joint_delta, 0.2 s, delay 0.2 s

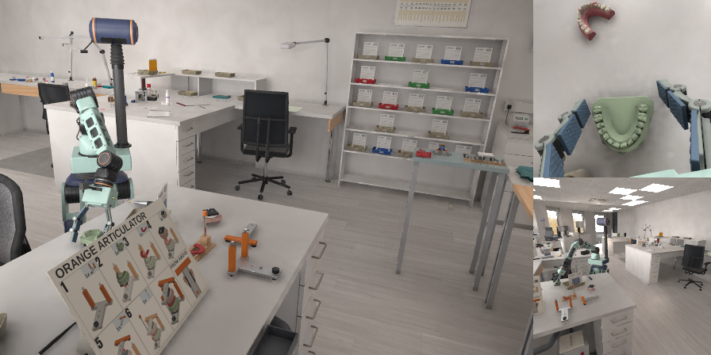R joints 4 58 18 70 117 -39 80, 785 -18 32, 49 -30 -82, -52 -85 0, 98. Torso joints 401. Base. Camera 2164 67 701, -88 35 -32, 35 93 5

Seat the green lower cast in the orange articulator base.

R500484503513502496501512 B500500500
